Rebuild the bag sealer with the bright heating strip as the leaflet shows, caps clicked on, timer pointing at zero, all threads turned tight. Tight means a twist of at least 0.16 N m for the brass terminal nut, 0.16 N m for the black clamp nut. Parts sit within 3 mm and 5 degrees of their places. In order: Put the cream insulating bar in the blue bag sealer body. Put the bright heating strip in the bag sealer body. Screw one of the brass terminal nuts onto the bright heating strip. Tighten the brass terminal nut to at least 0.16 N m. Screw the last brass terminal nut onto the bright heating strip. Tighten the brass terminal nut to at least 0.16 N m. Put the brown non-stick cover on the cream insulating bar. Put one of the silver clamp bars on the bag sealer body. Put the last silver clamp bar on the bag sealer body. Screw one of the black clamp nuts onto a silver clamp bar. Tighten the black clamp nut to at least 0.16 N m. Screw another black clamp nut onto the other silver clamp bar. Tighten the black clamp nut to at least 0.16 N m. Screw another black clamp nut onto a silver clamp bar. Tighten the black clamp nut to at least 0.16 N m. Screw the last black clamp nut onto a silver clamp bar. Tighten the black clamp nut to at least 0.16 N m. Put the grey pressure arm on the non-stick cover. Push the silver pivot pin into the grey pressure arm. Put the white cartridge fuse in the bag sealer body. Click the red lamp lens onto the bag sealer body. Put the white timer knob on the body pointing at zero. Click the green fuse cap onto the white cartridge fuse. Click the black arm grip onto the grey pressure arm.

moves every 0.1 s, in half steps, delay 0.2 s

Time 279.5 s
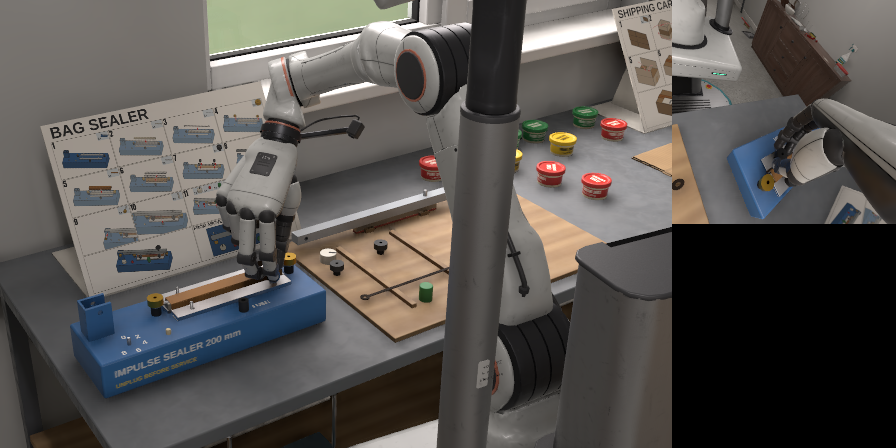C528 R473699587500600500460500408015t521549677i533585678m509587677r485561580l469559573e531601536

Rt500499500i500502500m500501500
Rt500498500i500502500m500502500
Rt500498500i500503500m500502500
Rm500502500
Rt501497500r500499502l500499502
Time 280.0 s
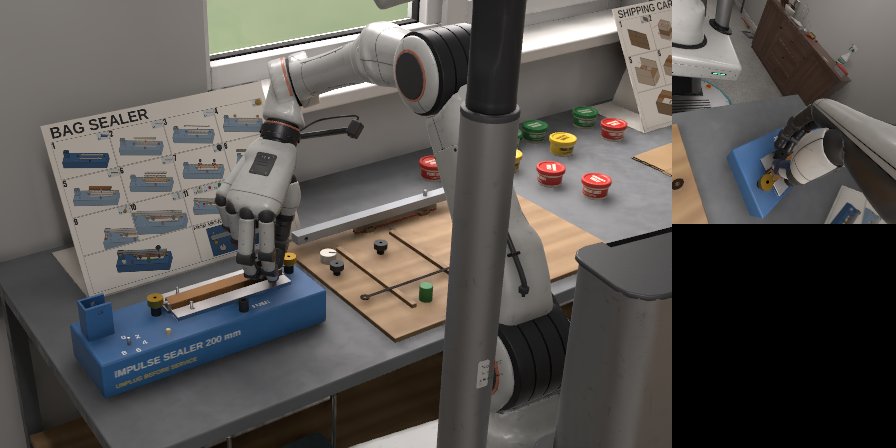C528 R473699587500600500460500408020t521547677i534587678m509589677r485561580l469559573e531601536

Rt501504500i500498501m500498501r500496514l502496512
Rt500506500i500496500m500496501
Ri500495500m500496500l501498509
Rt500500499i500494500m500494500
Rt500504498i500498499m500498499
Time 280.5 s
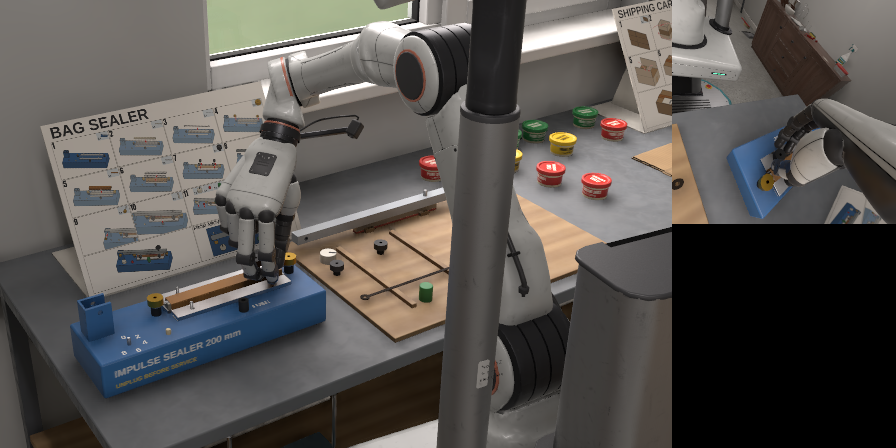C528 R473699587500600500460500408018t521548677i534586678m509588678r486557592l470555584e531601536

Rt501510497i499496498m500496498r500501498l501500498
Rt501517496i499495498m499495497r500500496l501501496
Rt501517495i498493498m499493497
R502496498500508500500r500500496l501501496
R502498496500544500500r500501496l501501496
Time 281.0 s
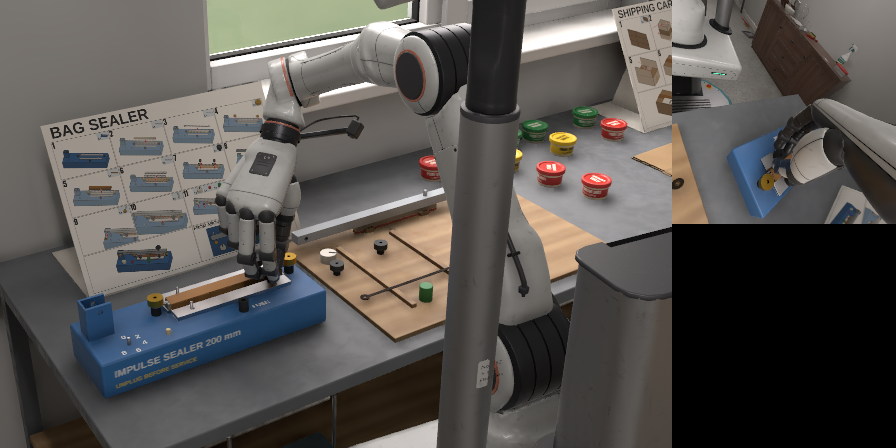C528 R473699587500600500460500408015t521550677i534585678m509586678r486557590l470556581e531601536

R502498496500582500500r500501496
R502496496500602502500m500495498r500501496l500501497
R502496496502604502500t503515496r500501496l500501497
R502496496502602502500
R502496496502600504500r500501496l500501497
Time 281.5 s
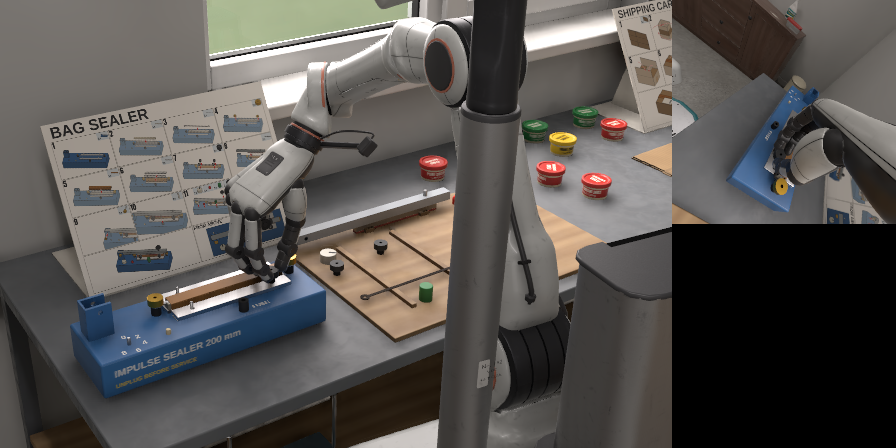C528 R473699586502600499410501456014t520549676i533584678m508585677r486558584l470558576e542593522

R502496496504588504500
R502496496504578502500
R500498498504568502500r499502498l500501499
R500498498504558500500
R500498498504548500500
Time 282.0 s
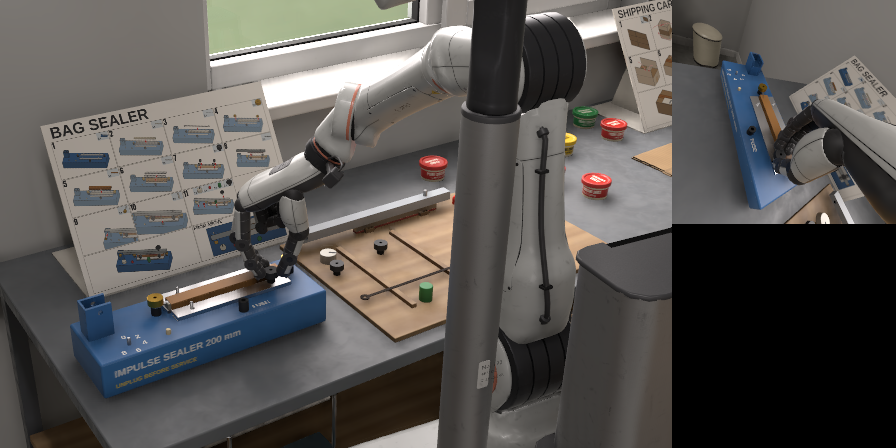C528 R473699586500600498408501538014t520550676i533584678m508585677r486560580l469559573e551588501

R500498498504542500500
R502498498504538500500
R500498500502534500500
R500498500502530500500
R500498500502530500500
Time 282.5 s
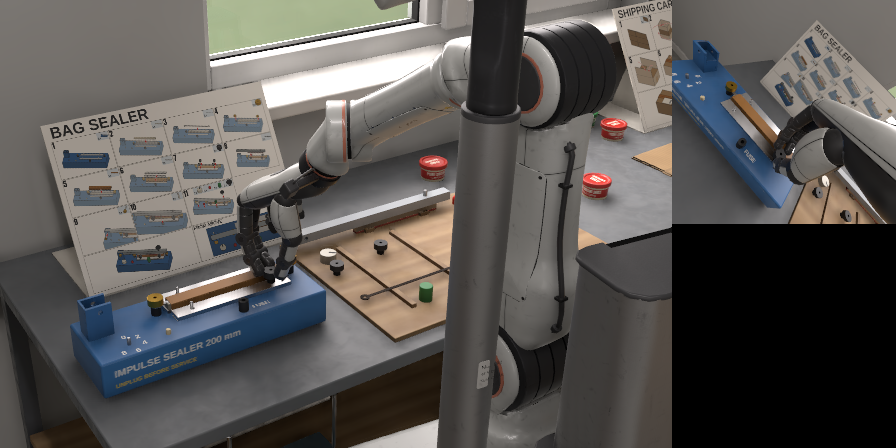C528 R473699586500600499426501567014t520550676i533585678m508586678r485560579l469560573e556588494

R500498500502530498500
R500498500502530498500
R500498500502530500500t504514496i499492497r500501500
R500498500500532500500
R500498500500538498500
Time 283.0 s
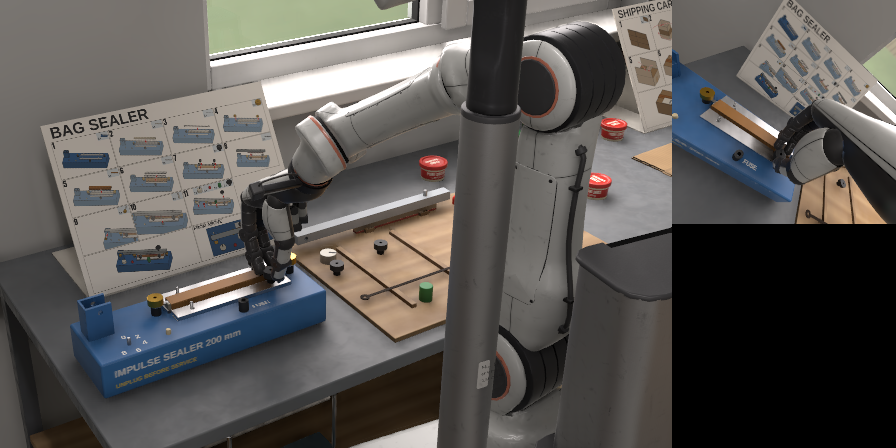C528 R473699586500600499451500587014t520550676i534584678m508586678r485560580l469560573e557588493

R500498500500544498500
R500498500502552498500
R500498500502560498500
R500498500500574498500
R500498502500586498500
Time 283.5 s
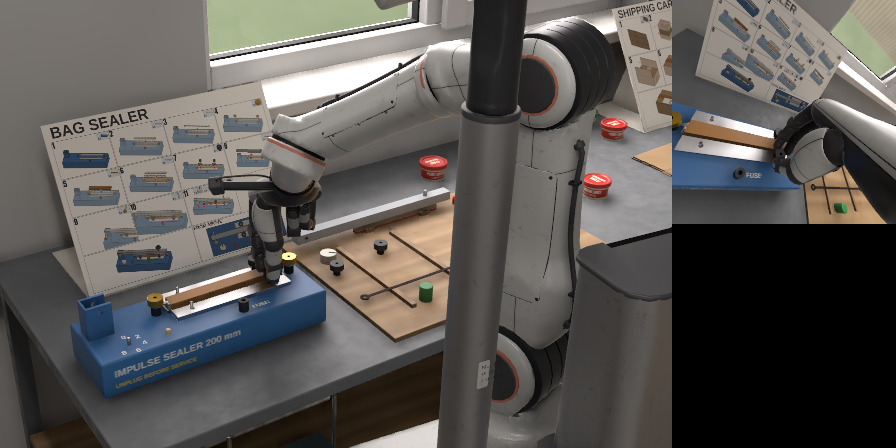C528 R473699586500600500491500600014t521550676i534585678m508585678r486561580l469560573e554588496

R500498502500596498500
R500498502500602498500
R500498502498602496500
R500498502498606496500
R502500502498606498500
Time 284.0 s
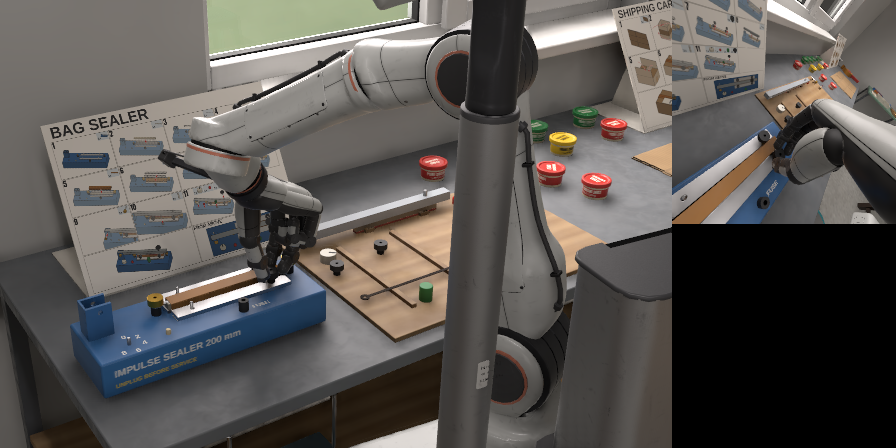C528 R473699586499600501572500569013t521550677i534584678m508585677r486561580l469560573e533591509

R502500502496604498500
R502500502496604500500
R504500502496604500500
R504498502498604500500
R504500502498606500500
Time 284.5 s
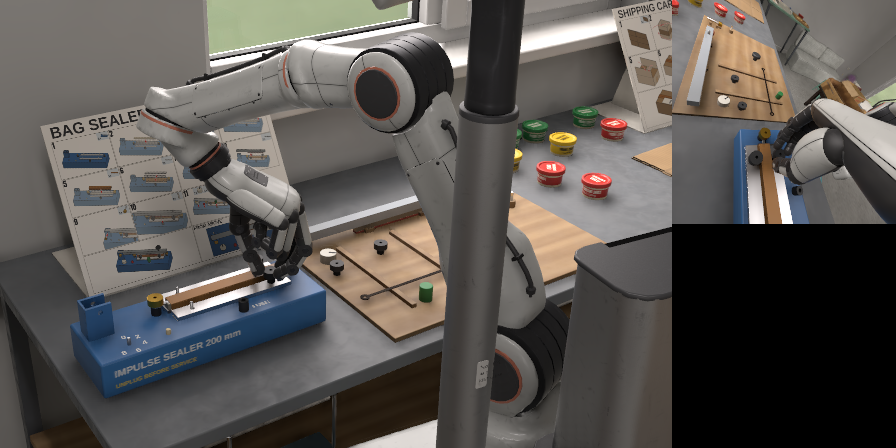C528 R472699587500600501595500468013t521550677i534584678m508584677r486561580l469560573e516603527

R504500500496604502500
R504498500496604504500
R506498500498602504500
R506498498498598504500t503513496i498493498m500497499
R504498498498566504500t501506498i499497499m500499499
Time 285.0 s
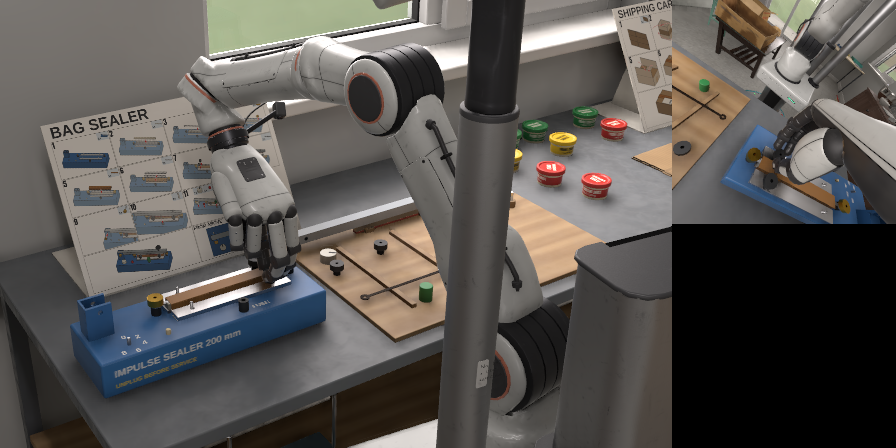C528 R473699587502600501536500407013t521550677i534584678m508584677r486561580l469560573e519607539

R504498498498526504500t501500500i500501500m500501500
R502498498498504504500t501499500i500502500m500501500
Rt501499500i500502500m500502500
Rt501498500i500503500m500503500
Rt501497500i500504500m500504500
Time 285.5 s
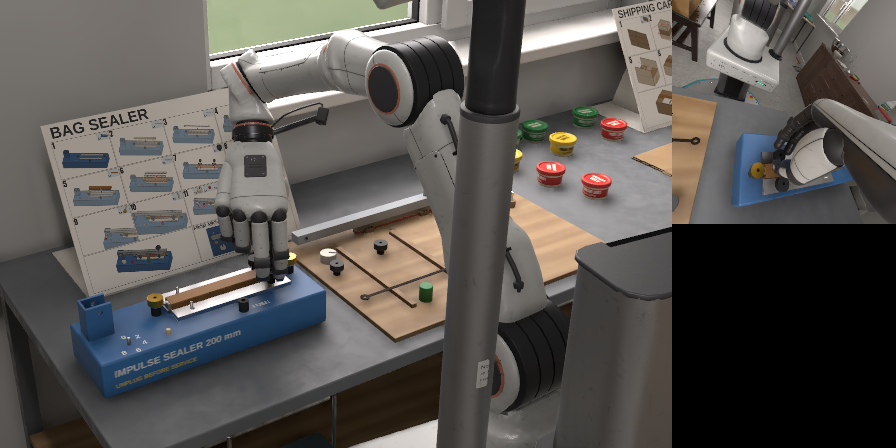C528 R473699587501600500507499400017t520547677i534586678m508586677r486561580l469560573e523606540

Rt501497500
Rt500497500i500501500m500501500r500499502l500499502
Rr500498506l500500504
Rm500500501r500498505l500498505
Rr500498510l502497508
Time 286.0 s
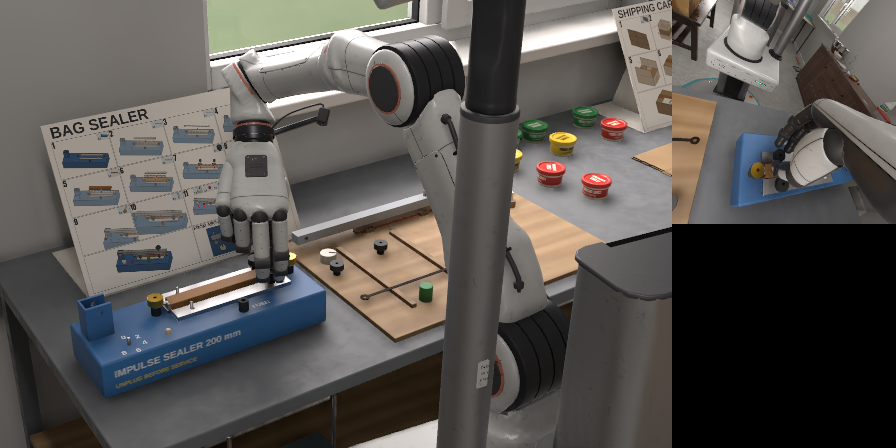C528 R473699587500600499507499400025t521543677i534589678m508589677r486559582l468559575e523606540

Rl502496505
Ri500501501r500499506l501498504
Rm501500500r500500503l500500503
R502498498500498500500l500500503
R502496498500466500500
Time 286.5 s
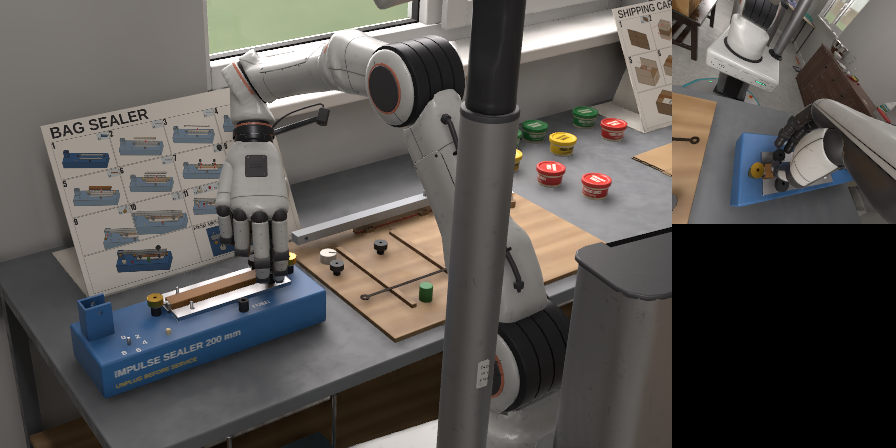C528 R473699587500600499507499400025t521543677i534590679m509590678r486557593l469556583e523606540

R502496500500426500500
R498498498500402500500
R498500498502396498500
R498498496502396498500
R500498496502394498500
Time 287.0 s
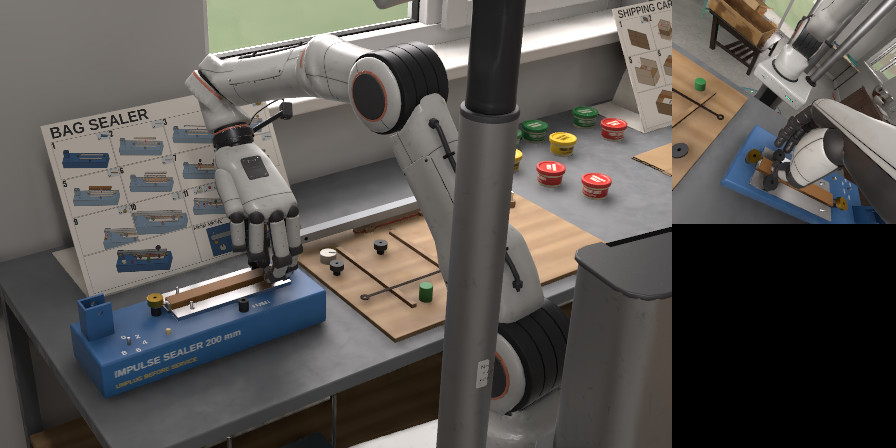C528 R473699587499600500566500425025t521543677i534590679m509590678r486557593l469555585e516607536

R502498498502394498500
R502496498502396498500
R502496498502396498500
R502496496502394498500
R504496496502394498500
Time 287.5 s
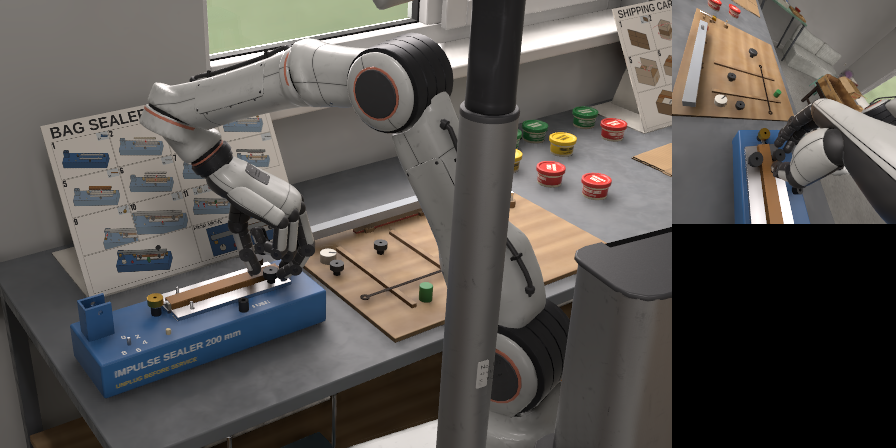C528 R472699586499600499599501513026t521543677i534590679m509590678r486557593l469555585e520599521

R504496496502396500500
R504496498502398502500
R504496498502398502500
R504496498502398502500
R504496496502402502500
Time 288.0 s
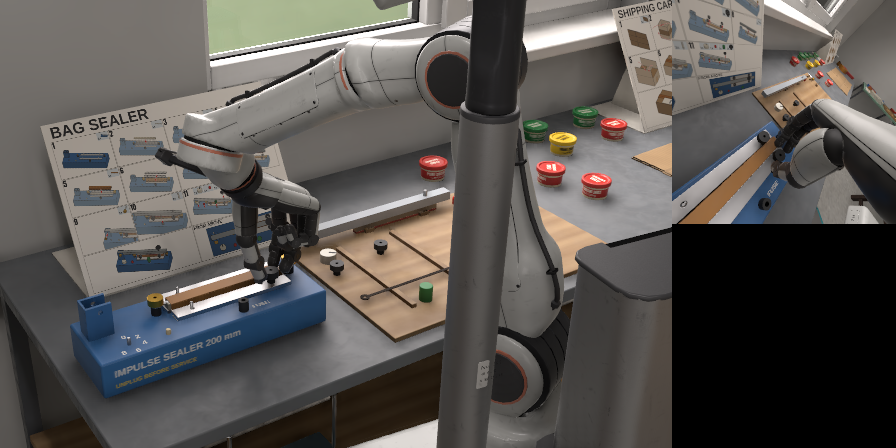C528 R473699586501600499535501594026t521543677i534590679m509590678r486557593l469555585e541589505

R504496498502414504500
R504496498502430504500
R504498500500440504500
R504498500500450504500
R504496502502458504500
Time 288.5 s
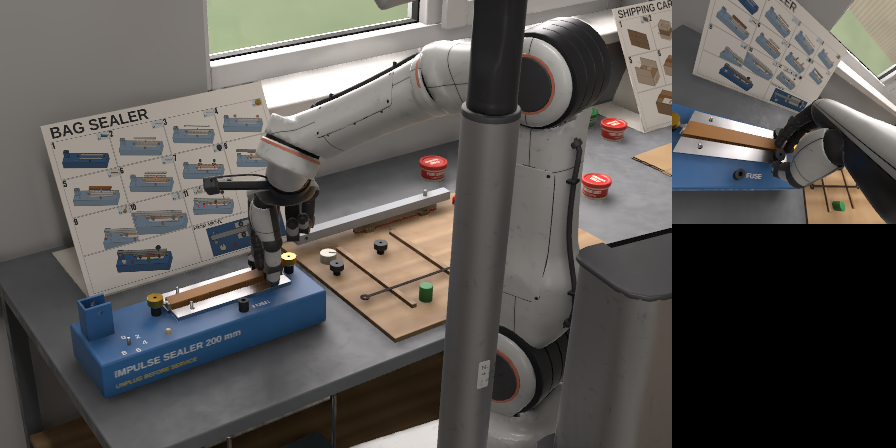C528 R473699586502600499466502594026t521543677i534590679m509590678r486557593l469555585e556588495

R504496500502462502500
R502498502500466502500
R502498502498470502500
R502498502500472502500
R502498500500472502500
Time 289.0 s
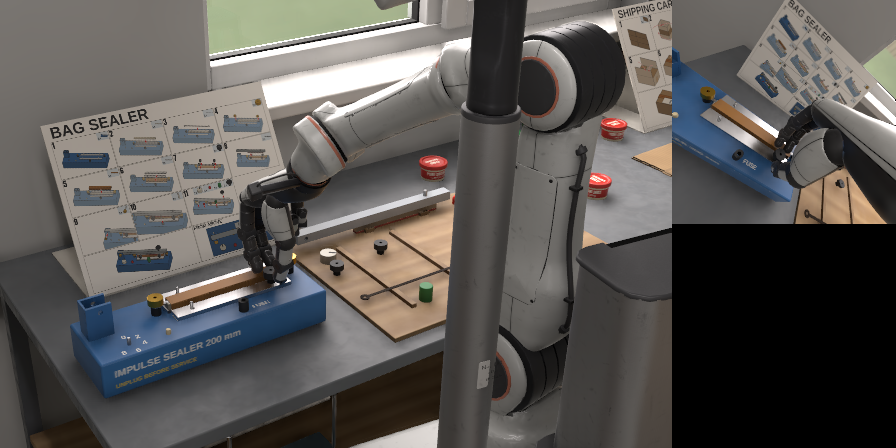C528 R473699586501600499439501579026t521543677i534590679m509590678r486557593l469555585e557588493

R502498500500470502500
R502498502498468502500
R502498502498466502500
R502498502498462502500
R502498500500456502500
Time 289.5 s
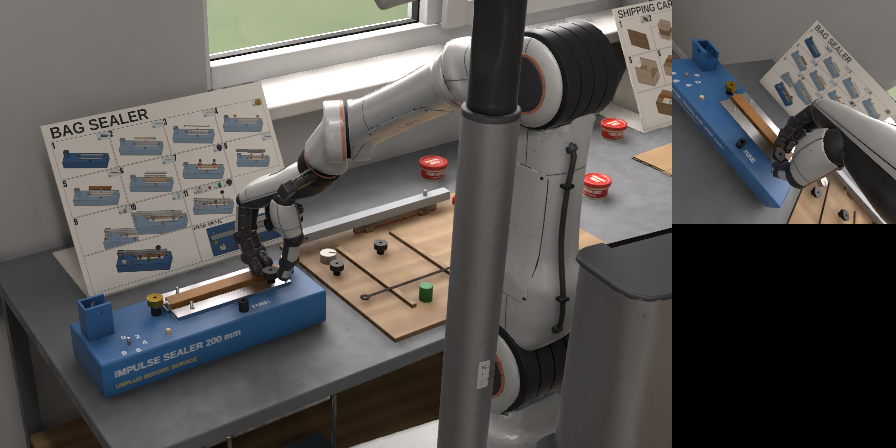C528 R473699586501600500418501557026t521543677i534590679m509590678r486557593l469555585e555588495

R500498502500450502500
R500500502498442502500
R502500502498434500500
R502500502498424500500
R502500502496410500500
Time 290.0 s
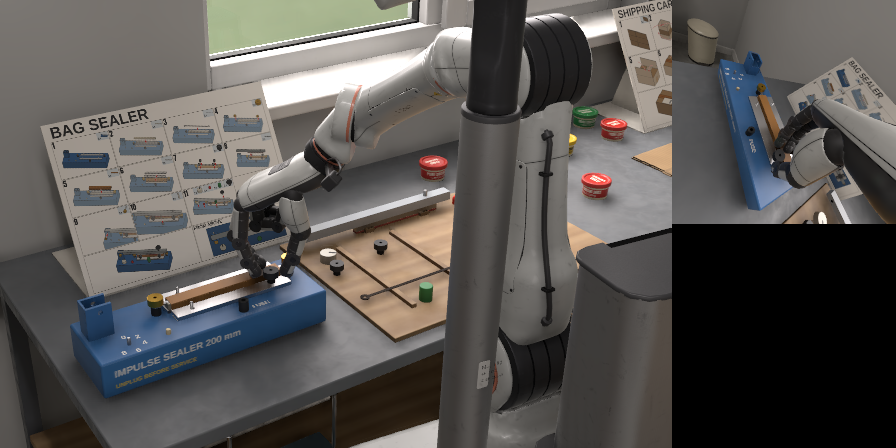C528 R473699586500600501400500510026t521543677i534590679m509590678r486557593l469555585e549588506

R502502502496402498500
R502504502496398498500t500502500i500497500m500499500
R500502502496398498500t500506500i500493500m500494500
R500502502496396496500
R500502500496424496500t500506500i500492500m500494500
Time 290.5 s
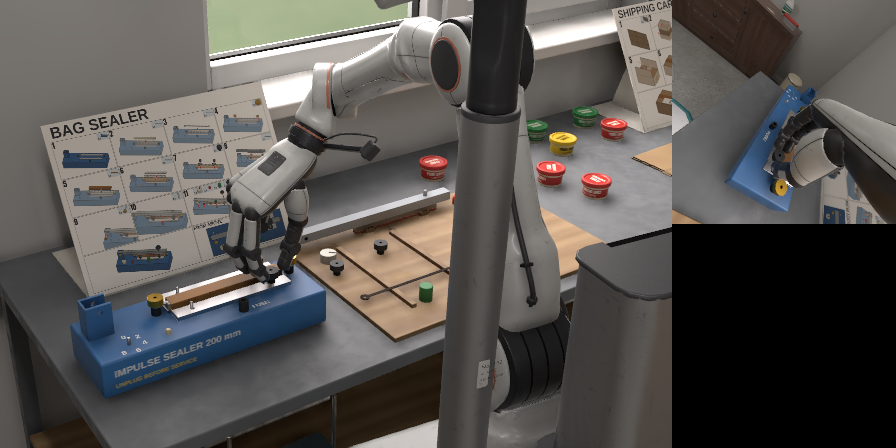C528 R473698587498600501439500421019t521546677i534586679m509586678r486557593l469555585e537596529

R502502500496466496500t500502499i499497499m500499499
R504502500498494496500t500508497i499495498m499498498r500500499l501500498
Rt501513496i498493497m499495498r500500496l501501496
Rm499495498
R504500498500528498500r500500496l501501496
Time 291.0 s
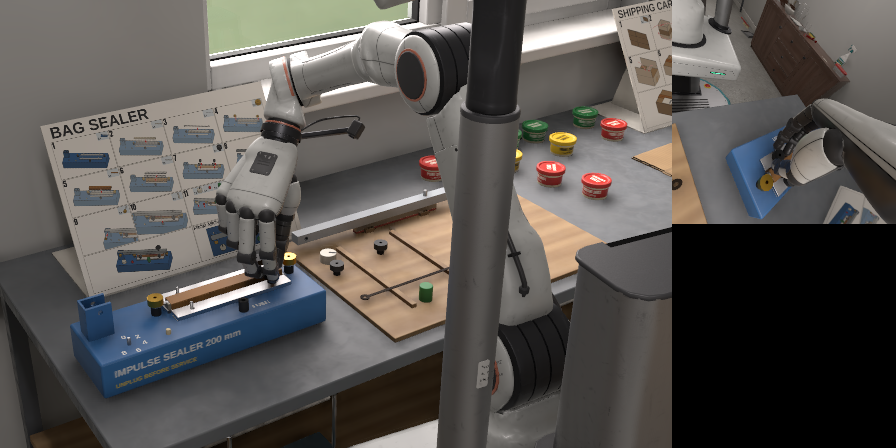C528 R473699587499600500460499408014t521549676i534584679m509584678r486557591l470556582e531600536

R504500498500570498500t501513496i498492497m500495498r500500496l501501497
R504500498500596500500t502514496i498491497r500501496l501501497
R504500498502604502500r500501496l500501497
R504498496502604502500m500495498r500501496l500501497
R504498496502602502500r500501496l500501497
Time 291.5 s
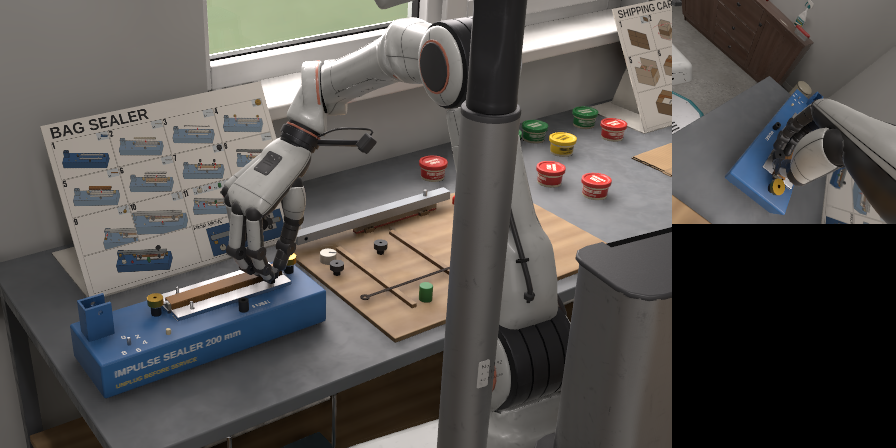C528 R473699587501600499409501458013t520549676i534583678m509583677r486558585l470558577e540593524

R504500496502592502500
R504500496504584502500t504514496r499501497l500501497
R502500496504572502500
R502500496504562502500r499502498
R502500496504550500500
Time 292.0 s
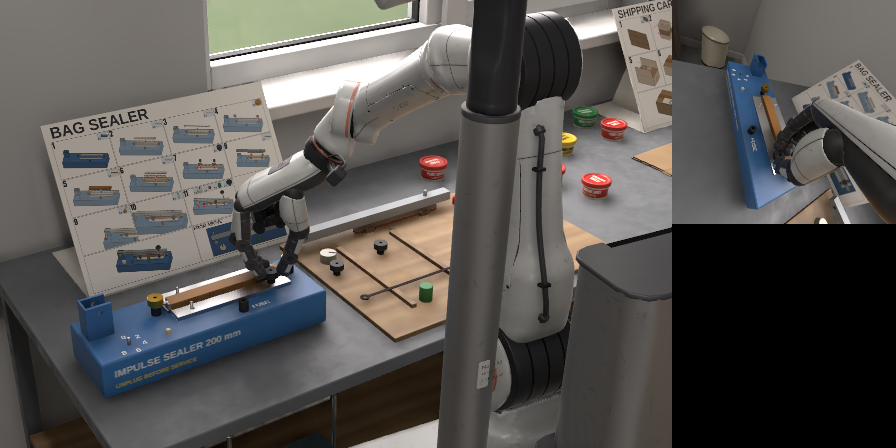C528 R473699586500600498404501529013t519549676i534583678m509583677r486559581l469559573e551588502

R502500498502544500500
R502500498502540500500
R502500498502536500500
R502500498502532500500
R502500498502532500500
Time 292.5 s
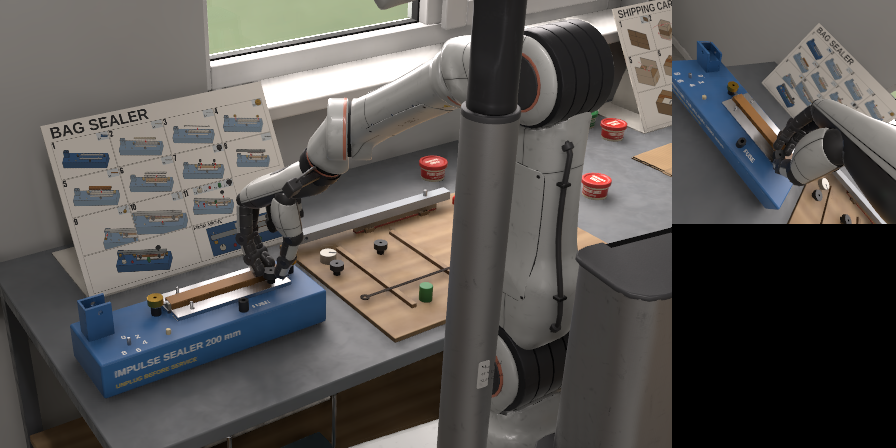C528 R473699586500600499424501565013t520549676i534583678m509583677r485560580l469559573e555588494

R502500498502530498500
R502500498500530498500
R502500498500530500500
R502500498500532500500
R500500498500536498500
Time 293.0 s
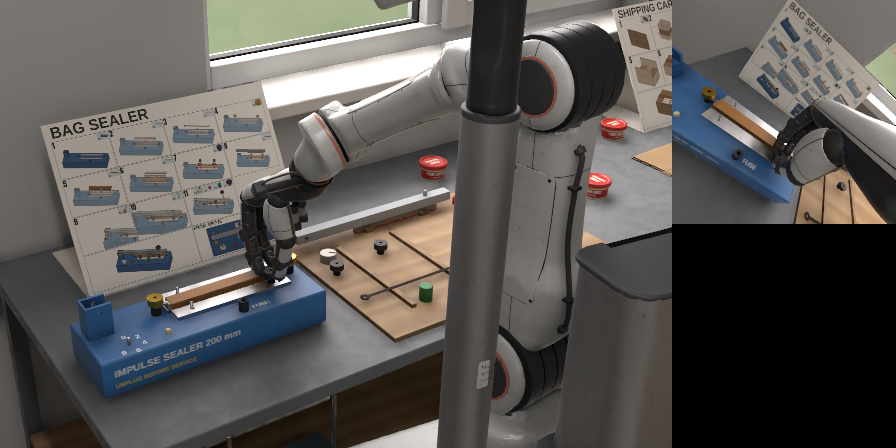C528 R473699586500600499448501586013t520550676i534583678m509584677r485560580l469559573e557588493

R500502498500542498500
R500502498502550498500
R500500498502558498500
R500500500500568498500
R500502500500582498500
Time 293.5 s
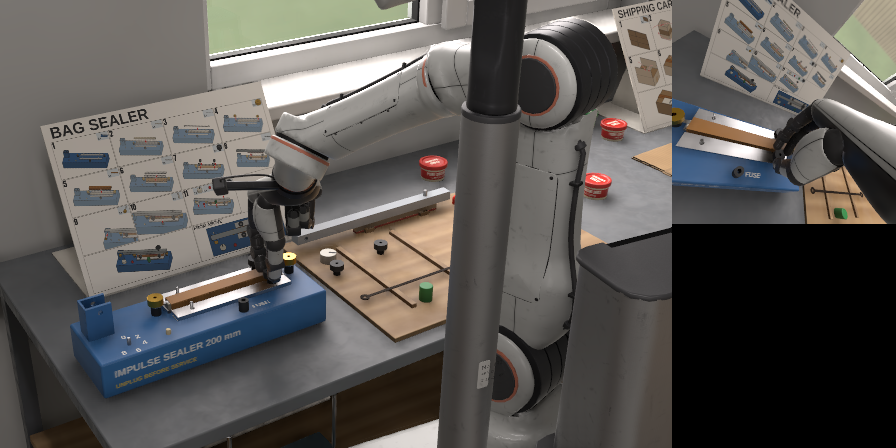C528 R473699586500600500486500599013t520550676i534583678m509584677r485560580l469559573e554588496

R500500500500594498500t505513496i498490497r500501499
R500500500500602498500
R500500500500602498500
R500502502498602498500
R500502502498606498500
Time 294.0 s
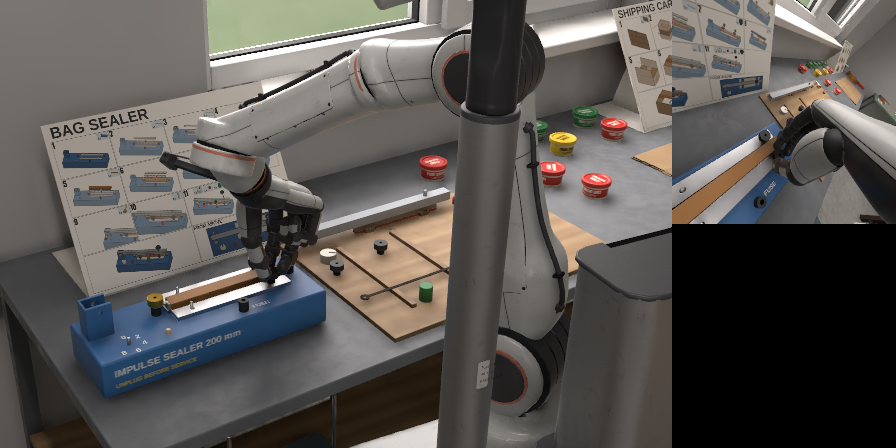C528 R473699586499600501573500568012t521549676i535583679m509583677r486561580l469559572e535591508

R500500502498606498500
R500502502498604498500
R502502502496604500500
R502502502496606500500
R502502502498606500500
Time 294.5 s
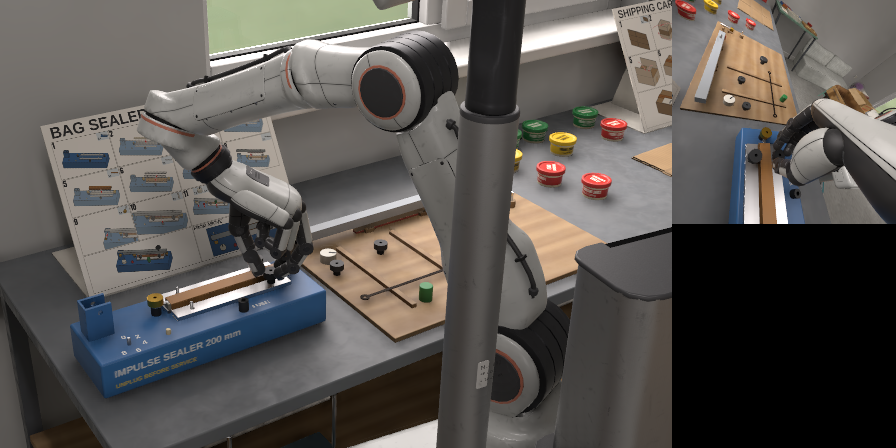C528 R473699586500600501597500476012t521549676i534583679m509583677r486561580l469559572e516602525

R504502502498604500500
R504500502498604502500
R504500502498604502500
R506500500498602504500
R504500500500582504500t502508498i498495498m500498499
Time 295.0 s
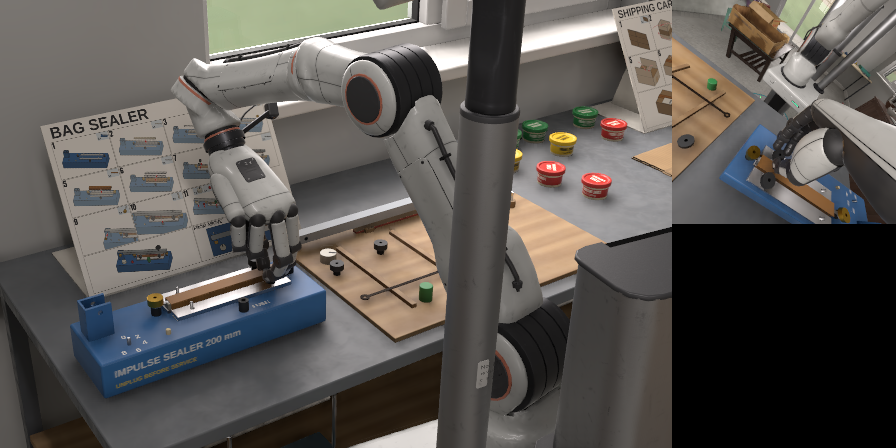C528 R473699587502600500535499406012t521549676i535583679m509583677r486561580l469559572e517608539

R504500500500544504500t500501500i500499500m500499500
Rt500499500i500501500m500501500
Rt500499500i500502500m500502500
Rt501498500i500502500m500502500
Rt501498500i500503500m500503500
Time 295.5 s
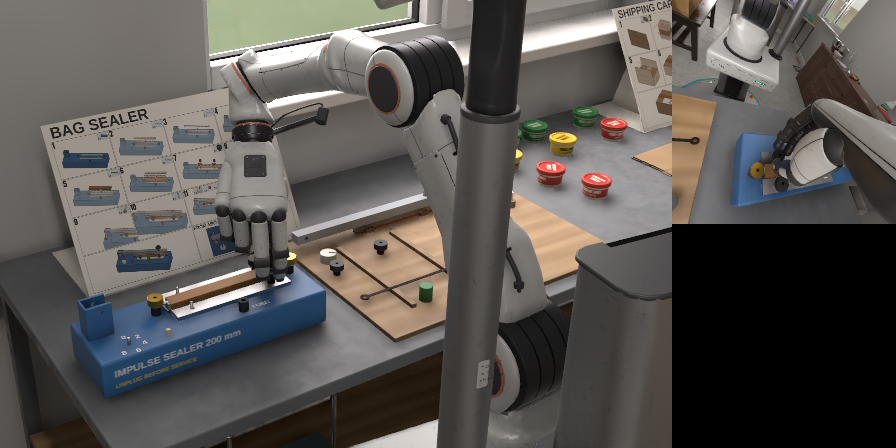C528 R473699587501600500507500400016t520547676i535585679m509585677r486561580l469559572e523606540

Rt501495500i500506500m500505501r500499502l500499502
Rt500496500i499505499m500506500r500499505l501497507
Rt500498500i499502499m500503500r500498505l500498505
Rr500498509l501497505
Rr500499505l501498504
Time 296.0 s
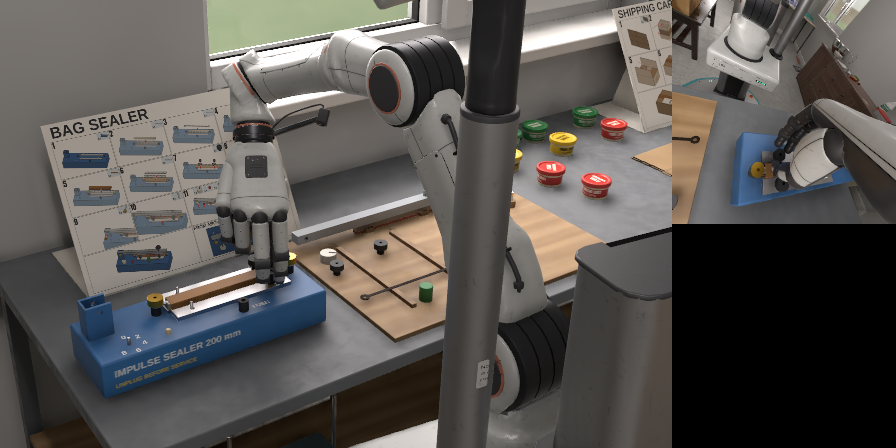C528 R473699587500600500507500400027t521543676i534591678m509591677r486559584l469557577e523606540

Rr500501505l502498504
Rr500500503l501500502
Rr500500503l501500502
Rl500500502
R502498498500482500500r500499502l500500502
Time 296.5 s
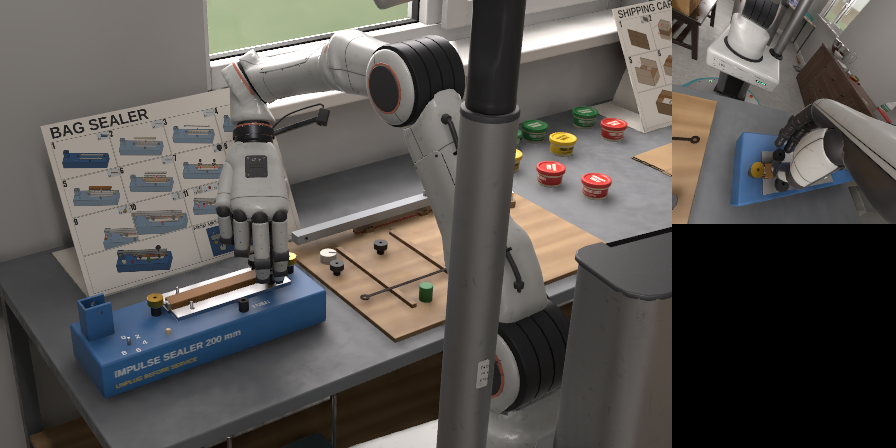C528 R473699587500600500507500400026t521543676i534590678m509590677r486558592l470555583e523606540

R502496498500442500500l500501502
R500496498500410500500
R498498498500398498500
R498500498502394498500
R500498498502394498500
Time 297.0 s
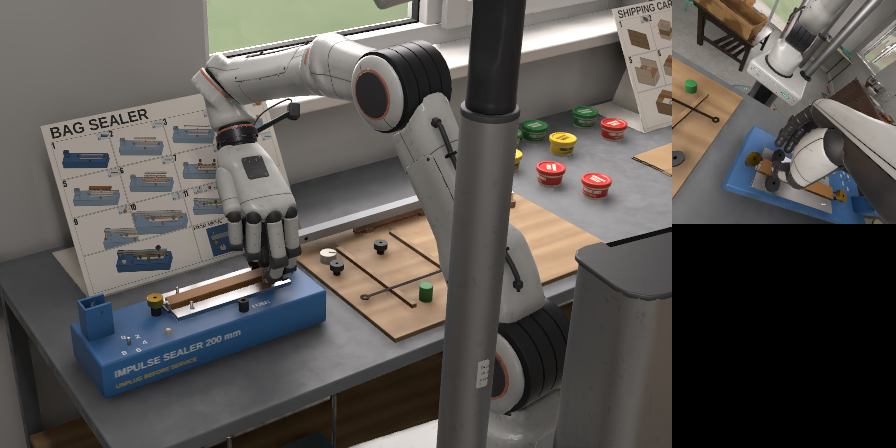C528 R473699587499600499568501426026t521543676i534590678m509590677r486557594l470555585e517607537

R502498498502396496500
R502498498502396496500
R502498496502396498500
R502496496502396498500
R502496498502396500500
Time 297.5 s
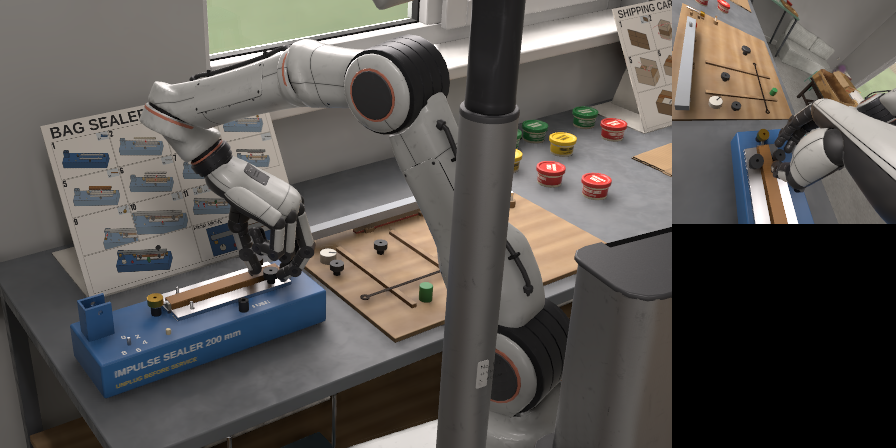C528 R473699586499600499599501515026t521543676i534590678m509590677r486557594l470556585e519599522

R502496496502394500500
R504496496502396500500
R504496496502396500500
R504496498502398502500
R504496498502402504500
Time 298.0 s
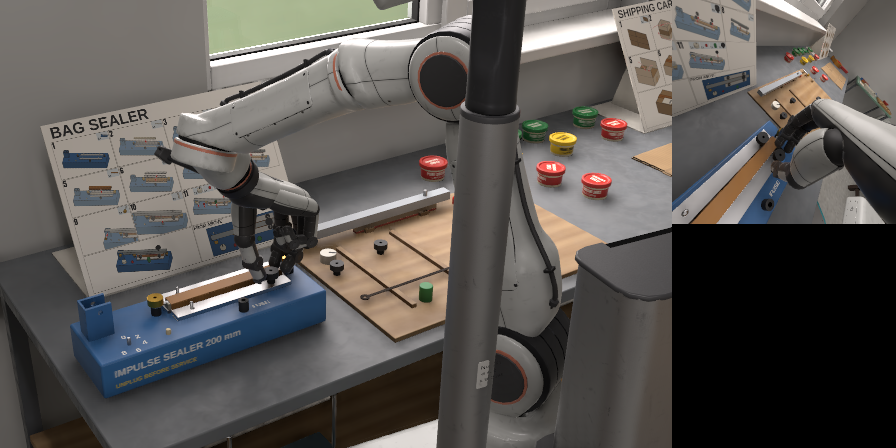C528 R473699586501600499550500587026t521543676i534590678m509590677r486557594l470556585e539590506

R504496498502410504500
R504496498502424504500
R504498498500436502500
R504498500500446502500
R504496502500456504500
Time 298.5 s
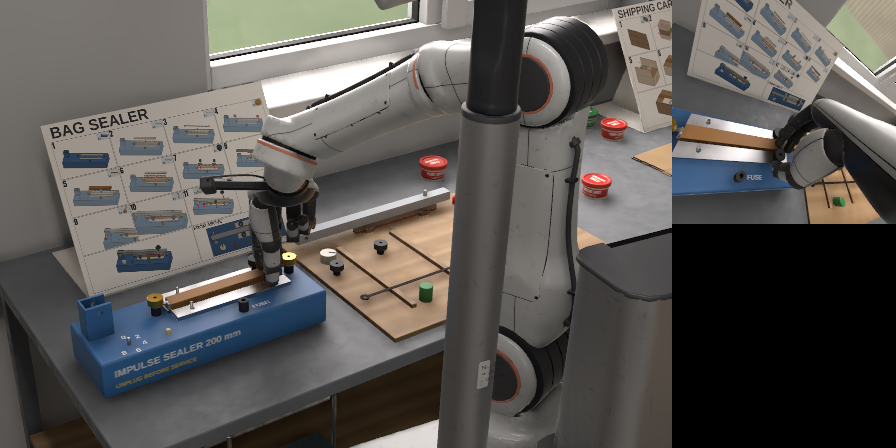C528 R473699586502600499469502595026t521543676i534590678m509590677r486557594l470556585e555588495

R504496502500462504500
R502496502500466504500
R502498502500468502500
R502498502500470502500
R502498500500472502500
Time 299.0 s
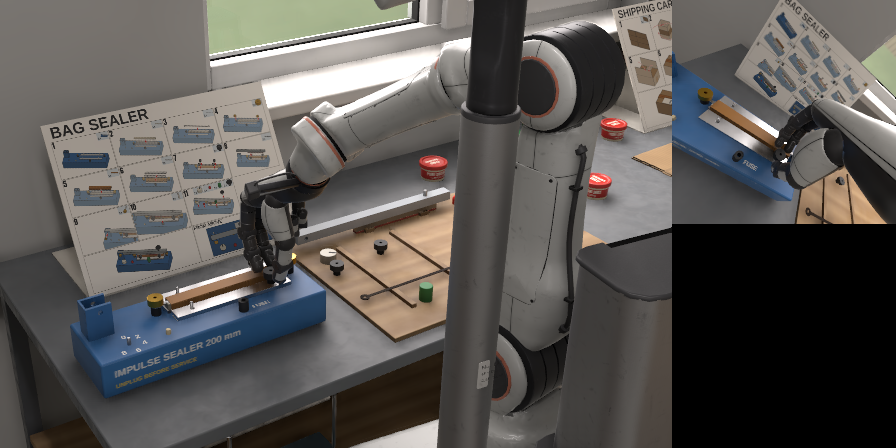C528 R473699586501600499440501580026t521543676i534590678m509590677r486557594l470556585e557588493

R502498500500470502500
R502498502500470502500
R502498502500468502500
R502500500498464502500
R502500500498458502500
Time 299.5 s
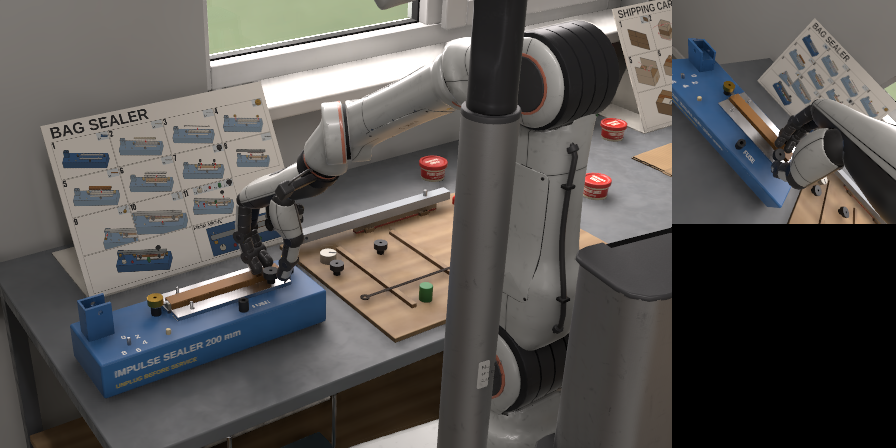C528 R473699586501600500418501557026t521543676i534590678m509590677r486557594l470556585e555588495

R500498502498452502500
R500498502498446500500
R502500502498438500500
R502500502498428500500
R502500502498416500500
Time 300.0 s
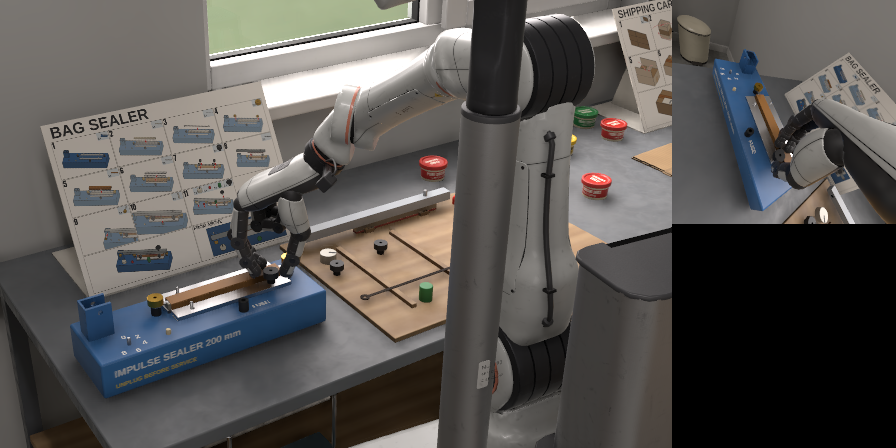C528 R473699586500600500401500515026t521543676i534590678m509590677r486557594l470556585e550588504

R502500502498406500500
R502502502496400500500
R502504502496396498500t500503500i500497500m500497500
R500504502496394496500t500504500i500496500m500496500
R500502502496408496500t500504500i500496500
